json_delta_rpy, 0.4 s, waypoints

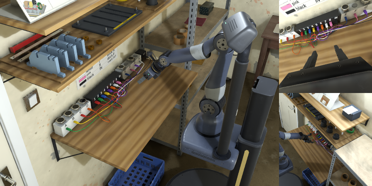R 475 -8 1098, 64 0 -77, -2 -100 -1, 60. Base. Camera -216 1256 2085, 39 -69 -60, -88 -48 -1

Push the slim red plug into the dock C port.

{"arm": {"position": {"x": -0.4, "y": -2.1, "z": -0.3}, "rotation": {"roll": -0.1, "pitch": 0.2, "yaw": -0.1}}}
